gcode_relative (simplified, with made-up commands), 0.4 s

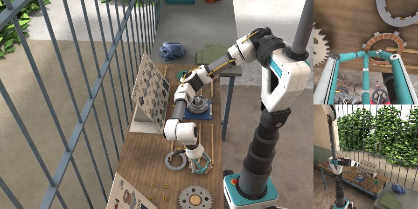R 390 135 26, -26 5 -97, -64 -76 13, 0, tips 0 -7 200, 7 7 200, -2 2 199. Base. Camera 683 931 1257, -9 -72 -68, -98 17 -5

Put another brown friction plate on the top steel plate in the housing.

G91 G1 X-0.5 Y-3.6 Z0.3 A0.2 B0.8 C-0.5 S0.0
